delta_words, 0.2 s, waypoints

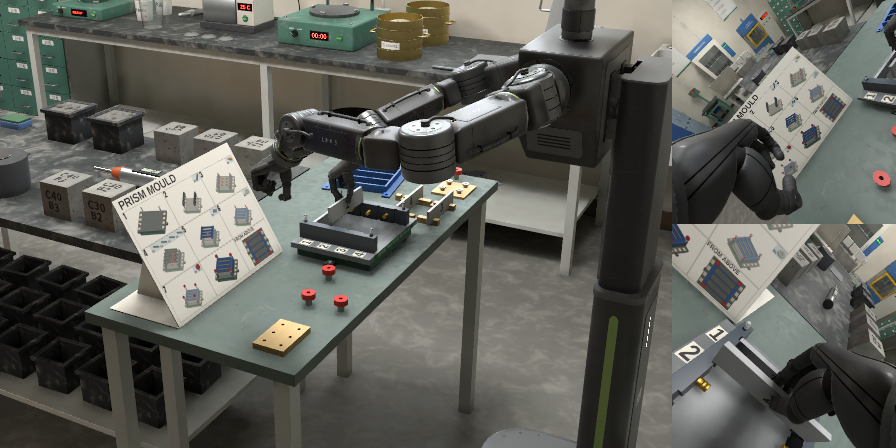R 15 897 2146, 15 99 -6, -87 16 47, 3, tips 13 30 104, 20 46 105, 5 46 105, -9 35 47, -18 35 43. L -129 735 1762, 0 100 1, 72 0 -69, 11, tips 14 -23 91, 14 -56 92, 6 -37 62, -8 -34 56, -18 -33 50. Base. Camera 1815, 0 41 91, 100 1 0

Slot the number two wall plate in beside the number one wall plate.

R down 3 tipaway 1 tipright 1 close 3t502518493i497492497m499489494r500500500l501499501 L right 0 open 1t500500500i500500500m500500500r500500500l500500500 B500500500
